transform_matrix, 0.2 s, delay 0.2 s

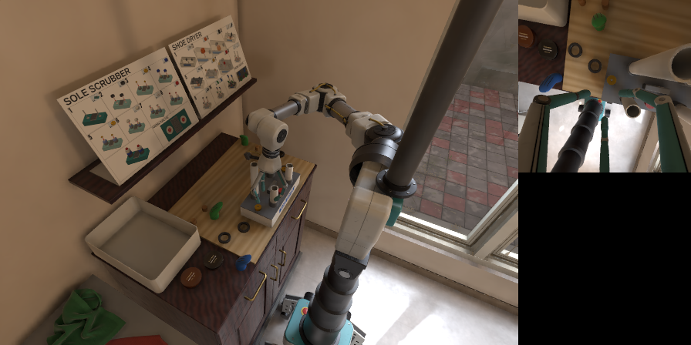R 356 -111 187, 3 9 -100, -34 -93 -9, 64, tips 0 -38 199, 33 19 200, -33 19 200. Base. Camera 44 551 1019, 33 -64 -69, -89 -46 0
matrix: 0.938 -0.344 0.032 0.356 -0.345 -0.934 0.087 -0.111 0.000 -0.092 -0.996 0.187; gripper: 0.064; thumb: 0.000 -0.038 0.199; index: 0.033 0.019 0.200; middle: -0.033 0.019 0.200
base: 0.000 0.000 0.000

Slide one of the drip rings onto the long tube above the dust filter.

matrix: 0.996 -0.083 0.012 0.405 -0.084 -0.996 0.014 -0.059 0.011 -0.015 -1.000 0.103
